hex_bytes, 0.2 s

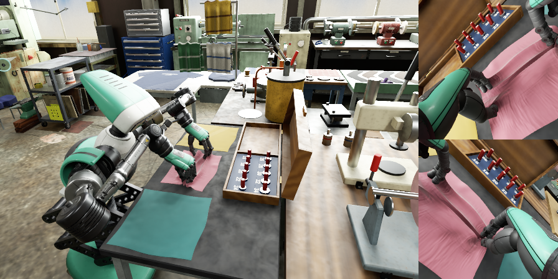R -105 590 793, 1 100 0, 100 -1 -8, 0, tips 14 37 125, 23 50 125, 7 52 126, -10 42 56, -22 42 51. L -62 591 970, 0 100 -1, -91 1 41, 35, tips 16 -23 124, 23 -74 125, 6 -74 123, -10 -40 63, -21 -39 57. Base. Camera 606, -2 47 88, 100 3 0

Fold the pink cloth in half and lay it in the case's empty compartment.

800800800800800800FFF8008008008008008008008008008008008008008008007F77E77FD800800800FFF7FF7BB7DF7FF8447F28078497F57FE8007ED800800800800800800
